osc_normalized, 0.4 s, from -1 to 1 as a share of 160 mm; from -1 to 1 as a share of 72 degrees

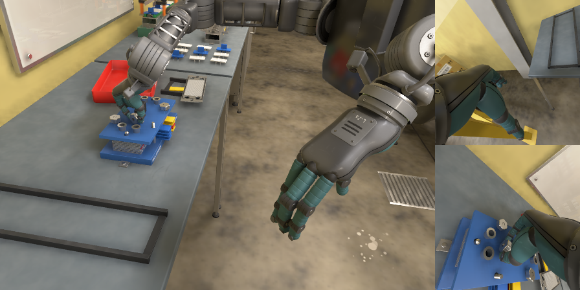R 550 -329 90, -24 -11 -96, 43 -90 -1, 13, tips 15 27 124, 16 66 125, 7 44 66, -10 41 58. L 496 235 229, 0 0 -100, -100 0 0, 96, tips 15 12 123, 21 -106 124, 4 -106 125, -12 -107 122. Base. Camera 792 433 533, -46 -69 -56, -85 53 5

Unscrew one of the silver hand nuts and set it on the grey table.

[0.000, 0.000, 0.091, 0.000, 0.000, 0.000, 1.00, 0.000, 0.000, 0.000, 0.000, 0.000, 0.000, 0.000, 0.007, -0.013, 0.000, 0.007, -0.009, 0.000, 0.000, 0.000, 0.000, 0.000, 0.000, -1.00, 0.000, 0.000, 0.000, 0.000, 0.000, 0.000, 0.000, 0.000, 0.000, 0.000, 0.000, 0.000, 0.000, 0.000, 0.000]
